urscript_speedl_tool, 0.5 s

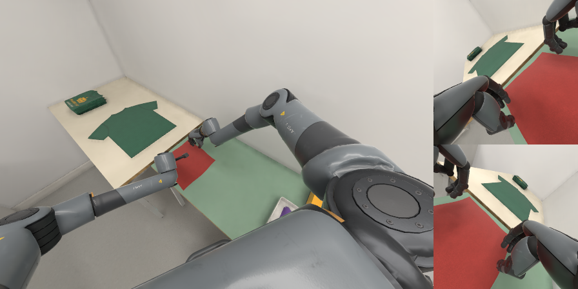R -121 672 543, 0 100 0, -84 0 54, 25, tips 17 26 123, 25 68 124, 6 67 125, -13 40 67. L -255 672 392, 0 100 -1, 65 0 -76, 25, tips 17 -26 123, 25 -67 124, 6 -67 124, -13 -40 67. Base. Camera 739, 0 78 63, 100 0 0

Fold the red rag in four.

speedl(in_tool([-0.001, -0.005, 0.038, 0.01, 0.01, 0.00]), a=5) # right
rq_move(189) # right
set_thumb([0.000, 0.000, 0.000]) # right
set_index([0.000, 0.000, 0.000]) # right
set_middle([0.000, 0.000, 0.000]) # right
set_ring([0.000, 0.000, 0.000]) # right
speedl(in_tool([0.008, 0.004, 0.037, 0.00, 0.02, 0.02]), a=5) # left
rq_move(188) # left
set_thumb([0.000, 0.000, 0.000]) # left
set_index([0.000, 0.000, 0.000]) # left
set_middle([0.000, 0.000, 0.000]) # left
set_ring([0.000, 0.000, 0.000]) # left
set_base([0.000, 0.000, 0.000])
